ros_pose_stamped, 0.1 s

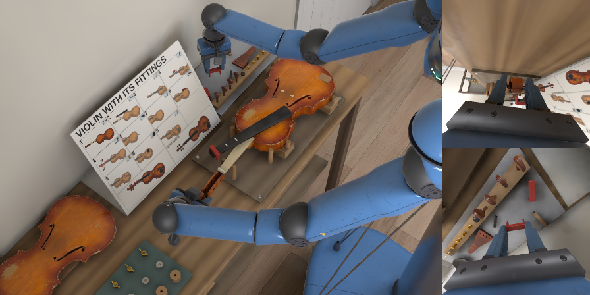R 649 -384 909, 4 -4 -100, 86 52 1, 38. L 579 89 907, -16 -70 -70, 94 -31 11, 39. Base. Camera 309 904 2378, 14 -55 -82, -98 -22 -2
right_pose: {position: {x: 0.6495, y: -0.3841, z: 0.9094}, orientation: {x: 0.492, y: 0.870, z: -0.008, w: 0.028}}
right_gripper: {position: 0.0378}
left_pose: {position: {x: 0.5790, y: 0.0893, z: 0.9073}, orientation: {x: 0.759, y: 0.522, z: -0.285, w: 0.266}}
left_gripper: {position: 0.0385}
base: {forward: 0.0000, left: 0.0000, turn_left: 0.000}

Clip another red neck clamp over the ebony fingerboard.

right_pose: {position: {x: 0.6492, y: -0.3842, z: 0.8963}, orientation: {x: 0.492, y: 0.870, z: -0.008, w: 0.028}}
right_gripper: {position: 0.0241}
left_pose: {position: {x: 0.5786, y: 0.0891, z: 0.9070}, orientation: {x: 0.759, y: 0.521, z: -0.288, w: 0.263}}
left_gripper: {position: 0.0007}
base: {forward: -0.0001, left: -0.0001, turn_left: 0.000}
